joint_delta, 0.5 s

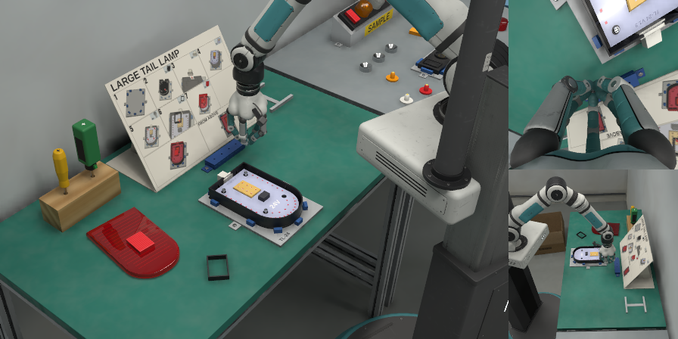R joints -27 48 100 0 32 3, 542 243 81, 1 0 -100, 92 40 0, 5, tips 0 -11 145, 10 -4 145, 6 8 146, -6 9 145, -10 -4 146. Torso joints 780. Base. Camera -697 1049 1140, 65 -44 -62, -55 -84 2

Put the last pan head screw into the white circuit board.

R392404728508375778495t500503498i496502498m496495496r502496498l506502497 B500500500
